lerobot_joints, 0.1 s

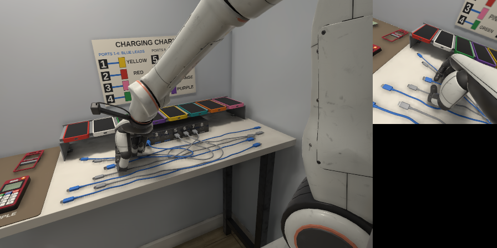R joints -25 0 127 -10 17 34, 541 264 -3, -3 32 -95, 100 -2 -4, 5, tips 25 46 154, 26 84 156, 9 62 100, -14 57 93, -30 56 84. Torso joints 310. Base. Camera -71 268 343, 87 -34 -36, -39 -92 -7
{"j1.pos": -24.9, "j2.pos": -0.4, "j3.pos": 126.7, "j4.pos": -10.2, "j5.pos": 17.4, "j6.pos": 33.5, "grip.pos": 4, "thumb_x.pos": 24.9, "thumb_y.pos": 46.4, "thumb_z.pos": 154.0, "index_x.pos": 25.7, "index_y.pos": 83.7, "index_z.pos": 155.5, "middle_x.pos": 9.2, "middle_y.pos": 61.7, "middle_z.pos": 100.3, "ring_x.pos": -13.8, "ring_y.pos": 56.8, "ring_z.pos": 92.7, "little_x.pos": -30.0, "little_y.pos": 55.7, "little_z.pos": 83.8, "t1.pos": 310.0, "forward.pos": 0.0, "left.pos": 0.0, "turn_left.pos": 0.0}

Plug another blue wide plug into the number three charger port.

{"j1.pos": -24.9, "j2.pos": 0.1, "j3.pos": 126.5, "j4.pos": -10.0, "j5.pos": 17.4, "j6.pos": 33.4, "grip.pos": 8, "thumb_x.pos": 24.5, "thumb_y.pos": 42.8, "thumb_z.pos": 155.3, "index_x.pos": 24.8, "index_y.pos": 88.4, "index_z.pos": 158.2, "middle_x.pos": 9.2, "middle_y.pos": 61.7, "middle_z.pos": 103.3, "ring_x.pos": -13.9, "ring_y.pos": 57.1, "ring_z.pos": 94.3, "little_x.pos": -29.6, "little_y.pos": 55.7, "little_z.pos": 83.9, "t1.pos": 309.7, "forward.pos": 0.0, "left.pos": 0.0, "turn_left.pos": 0.0}
